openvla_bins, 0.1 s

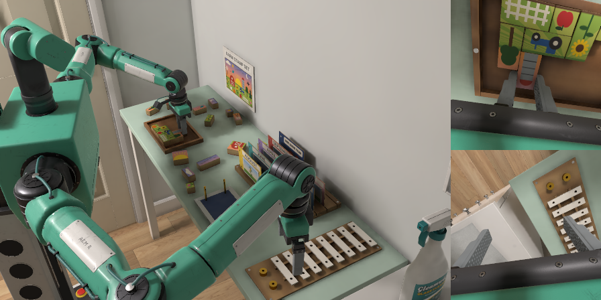R 144 222 1047, 6 82 57, -15 -55 82, 110. L -169 -83 1850, 7 82 57, -46 -48 75, 26. Base. Camera 1004, -6 -82 -57

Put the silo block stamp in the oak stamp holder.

128 128 128 128 128 128 255 128 128 128 128 128 128 84 128 128 128
